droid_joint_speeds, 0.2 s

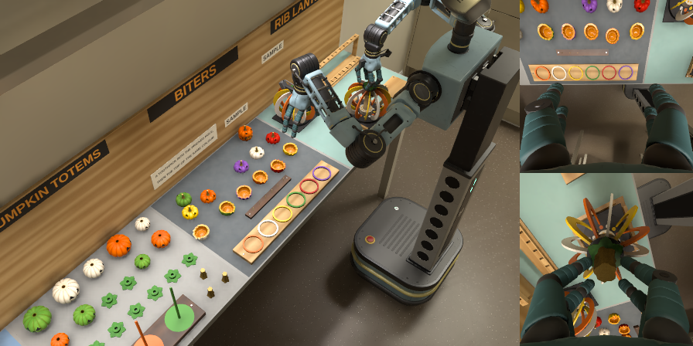R joints 100 24 -103 115 94 -78 -69, 366 -25 185, 0 0 -100, -93 38 0, 37, tips 18 -26 131, 19 27 131, -19 26 131, -19 -26 131. L joints -61 83 88 112 98 -116 107, 338 458 339, 0 0 -100, 0 -100 0, 112, tips 19 66 131, 19 -66 131, -19 -66 131, -19 66 131. Torso joints 740. Base. Camera -385 1499 1514, 44 -50 -75, -76 -64 -2

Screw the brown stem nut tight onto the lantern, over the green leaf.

[-0.06, 0.04, 0.04, 0.15, -0.08, -0.02, -2.07, 0.67, 0.000, 0.000, 0.000, 0.000, 0.000, 0.000, 0.000, 0.000, 0.000, 0.000, 0.000, 0.000, -0.01, -0.02, -0.02, 0.02, -0.01, 0.03, 0.00, 0.00, 0.000, 0.000, 0.000, 0.000, 0.000, 0.000, 0.000, 0.000, 0.000, 0.000, 0.000, 0.000, 0.011, 0.000, 0.000, 0.00]
